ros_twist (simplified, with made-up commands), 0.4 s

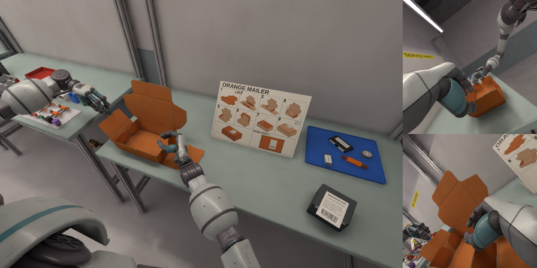R 647 -26 93, 6 98 -17, 99 -4 15, 17, tips 24 44 150, 29 78 152, 6 85 153. L 674 330 168, -1 -59 -81, 2 81 -59, 28, tips 21 -34 153, 30 -83 155, 5 -82 154. Base. Camera 133 -469 772, 65 29 -71, 38 -92 -3

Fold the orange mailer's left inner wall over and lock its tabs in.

right_twist: {linear: {x: 0.010, y: 0.001, z: -0.005}, angular: {x: 0.00, y: -0.12, z: 0.00}}
right_gripper: {position: 0.040}
right_thumb: {thumb_x: -0.003, thumb_y: -0.028, thumb_z: 0.006}
right_index: {index_x: 0.000, index_y: 0.017, index_z: 0.003}
right_middle: {middle_x: 0.001, middle_y: 0.009, middle_z: 0.001}
left_twist: {linear: {x: 0.000, y: 0.012, z: -0.150}, angular: {x: -0.05, y: 0.00, z: -0.01}}
left_gripper: {position: 0.028}
left_thumb: {thumb_x: 0.000, thumb_y: 0.000, thumb_z: 0.000}
left_index: {index_x: 0.000, index_y: 0.000, index_z: 0.000}
left_middle: {middle_x: 0.000, middle_y: 0.000, middle_z: 0.000}
cmd_vel: {linear: {x: 0.000, y: 0.000}, angular: {z: 0.000}}
